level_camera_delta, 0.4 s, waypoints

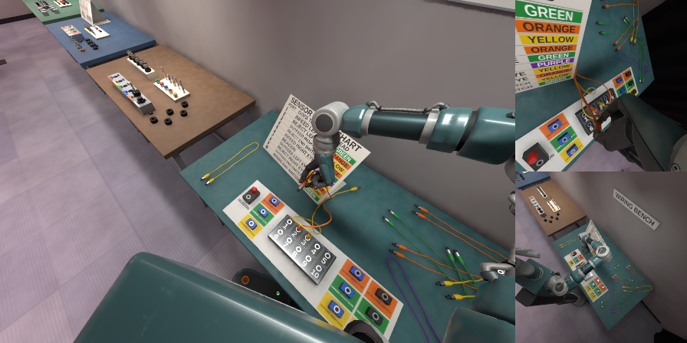R 155 492 283, -54 84 -9, 76 45 -46, 2, tips 14 35 124, 17 60 126, 7 45 62, -10 43 56, -22 42 51. Base. Head 19 56. Camera 729, 0 83 55, 100 0 0

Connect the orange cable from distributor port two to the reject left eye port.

R456497530530458507498t503513496i502487496r500500500l500500500 B500500500
